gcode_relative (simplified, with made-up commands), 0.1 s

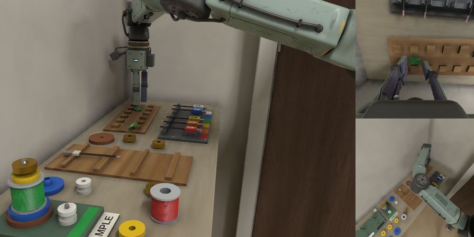R 796 -222 46, 0 0 -100, -21 98 0, 36. Base. Camera 420 617 276, 27 -91 -30, -96 -29 4

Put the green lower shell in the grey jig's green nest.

G91 G1 X0.1 Y-0.1 Z-4.9
